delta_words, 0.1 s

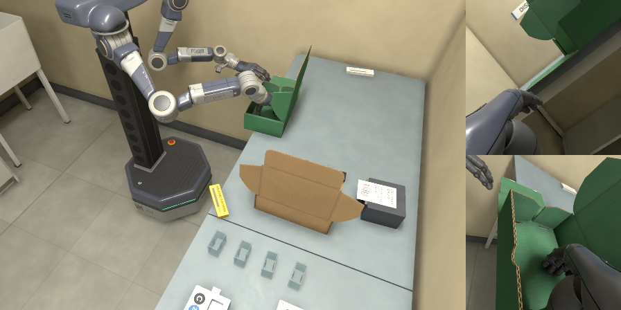R 140 886 1012, 0 100 -1, 84 1 54, 68, tips 15 4 124, 20 91 125, 4 84 125, -12 89 122, -28 91 108. L 119 965 1329, 51 82 -25, -74 57 35, 96, tips 15 12 123, 21 -106 124, 4 -106 126, -13 -107 121, -28 -104 102. Base. Camera 1783, 0 74 67, 100 0 0

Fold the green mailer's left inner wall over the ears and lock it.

R left 4 down 19 near 2 tipnear 2 tipleft 3 open 4t500500500i502505500m498505502r500500500l500500500 L right 18 down 13 near 6 tipaway 0t500500501i500499500m500500500l500500500 B500500500
